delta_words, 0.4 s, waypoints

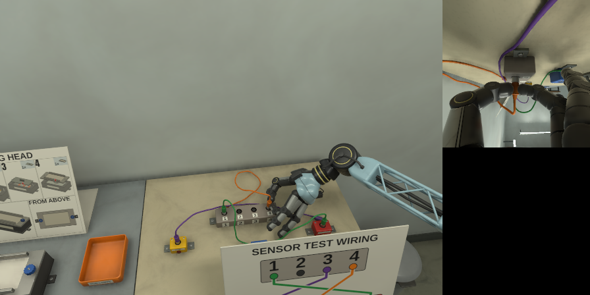R 129 814 563, -78 61 -12, 12 -4 -99, 6, tips 0 -17 159, 30 95 177, 0 12 161, -30 94 176. Base. Camera 1719, -3 69 72, 100 4 0

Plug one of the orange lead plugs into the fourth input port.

R down 1 tipaway 0 open 2t500499500i500499500m500501500r500499500 B500500500
